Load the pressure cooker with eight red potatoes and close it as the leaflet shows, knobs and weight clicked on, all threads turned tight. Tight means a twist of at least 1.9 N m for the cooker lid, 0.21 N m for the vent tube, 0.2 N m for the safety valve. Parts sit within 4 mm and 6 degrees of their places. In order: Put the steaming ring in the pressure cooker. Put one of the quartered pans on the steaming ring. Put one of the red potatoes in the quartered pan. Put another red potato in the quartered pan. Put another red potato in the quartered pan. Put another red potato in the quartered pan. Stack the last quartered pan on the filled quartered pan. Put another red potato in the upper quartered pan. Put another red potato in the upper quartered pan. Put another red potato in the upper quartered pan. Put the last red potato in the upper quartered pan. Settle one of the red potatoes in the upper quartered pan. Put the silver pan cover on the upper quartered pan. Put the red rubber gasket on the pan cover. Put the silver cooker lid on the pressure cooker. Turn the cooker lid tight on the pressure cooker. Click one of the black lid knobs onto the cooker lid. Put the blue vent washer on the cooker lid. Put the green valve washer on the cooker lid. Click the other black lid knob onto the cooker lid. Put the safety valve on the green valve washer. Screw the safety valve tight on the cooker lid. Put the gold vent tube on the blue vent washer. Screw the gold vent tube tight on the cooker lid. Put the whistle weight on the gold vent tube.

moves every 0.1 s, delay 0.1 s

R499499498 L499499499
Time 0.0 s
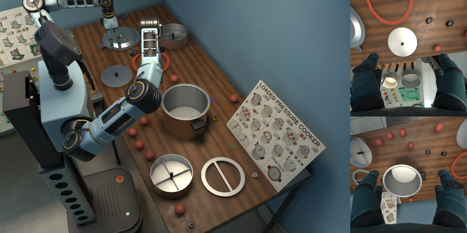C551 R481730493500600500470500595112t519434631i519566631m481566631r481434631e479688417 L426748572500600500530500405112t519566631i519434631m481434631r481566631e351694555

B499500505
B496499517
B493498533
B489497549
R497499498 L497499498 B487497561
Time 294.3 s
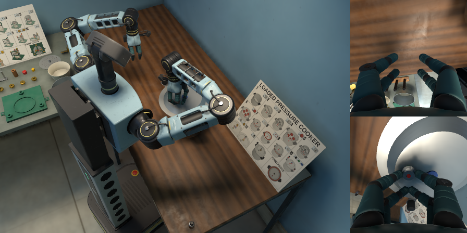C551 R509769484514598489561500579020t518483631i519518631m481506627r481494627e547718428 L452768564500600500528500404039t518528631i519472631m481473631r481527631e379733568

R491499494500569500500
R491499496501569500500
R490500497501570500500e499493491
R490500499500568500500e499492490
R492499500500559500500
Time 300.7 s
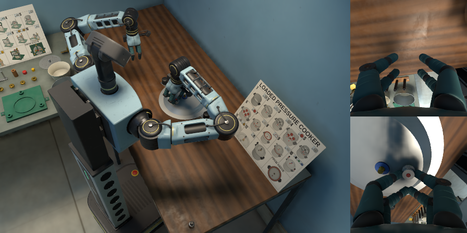C551 R503769490488598514423500436018t519483630i519517631m481504626r481495626e551735422 L452768565500600500528500404039t518528631i519472631m481473631r481527631e379733568

R509499499500570500500e499486500
R510499497500571500500e498485503
R509499495500571500500
R508499493500570500500
R507499491500570500500
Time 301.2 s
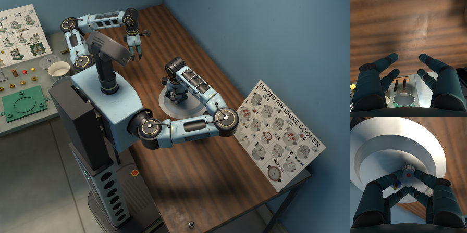C551 R507770491505598517405500531018t519483630i519517631m481504626r481495626e550729421 L452768565500600500528500404039t518528631i519472631m481473631r481527631e379733568

R505499490500570500500
R504499489499570500500e495486513
R502499488499570500500e495486512
R500499488500570500500e495487511
R497499488500570500500e495488510
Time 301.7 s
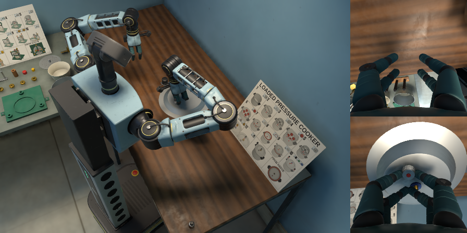C551 R511770488517598505474500596018t519483630i519517631m481504626r481495626e549724426 L453768564500600500528500404039t518528631i519472631m481473631r481527631e378733568

R495499488500570500500t500529485i501458470
R493499489500570500500
R492499491499569500500
R492499493499561500500
R492499495500552500500
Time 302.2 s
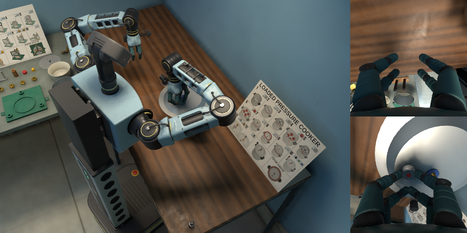C551 R509770483514598488566500575018t518483630i519517631m481504626r481495626e547720428 L453768564500600500528500404039t518528631i519472631m481473631r481527631e378733568

R493499497500540500500
R494499498500532500500e499495498
R495499499500524501500e499495498
R496499500500519501500
R497499500500512500500
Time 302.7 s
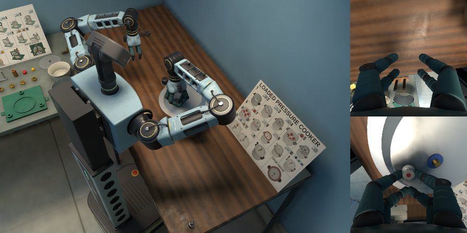C551 R507770482506598483594500533018t518483630i519517631m481504626r481495626e547718428 L452768564500600500528500404039t518528631i519472631m481473631r481527631e379733568

R497499500500507500500
hold
hold
hold
R498499500501505500500
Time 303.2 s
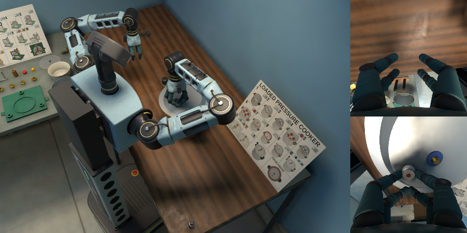C551 R507770482505598482597500525018t518483630i519517631m481504626r481495626e547718428 L452768564500600500528500404039t518528631i519472631m481473631r481527631e379733568

R498499500501509500500
R497499500501512500500
R497499500500511501500
R498499499500508501500
hold
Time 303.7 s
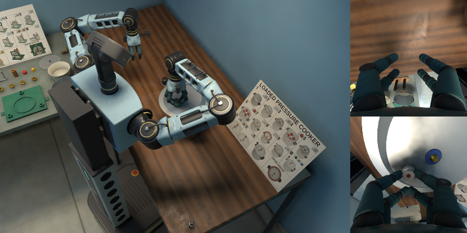C551 R506770482503598482599500514018t518483630i519517631m481504626r481495626e547718428 L452768564500600500528500404039t518528631i519472631m481473631r481527631e379733568

hold
hold
R498499499500505500500
R498499499500510500500
R498499499500510500500
